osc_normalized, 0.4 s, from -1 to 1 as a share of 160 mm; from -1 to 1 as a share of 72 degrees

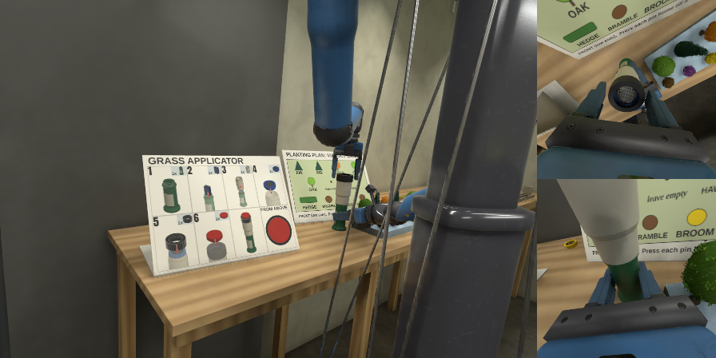R 487 -54 51, 84 45 -31, 47 -88 0, 41. L 489 -52 203, 0 0 -100, -32 -95 0, 69. Base. Camera -559 440 372, 96 -19 -18, -18 -98 7

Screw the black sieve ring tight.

[0.000, 0.000, 0.000, 0.000, 0.000, 0.000, 0.33, 0.001, 0.000, 0.004, 0.000, 0.000, 0.151, -0.43, 0.000, 0.000, 0.000]
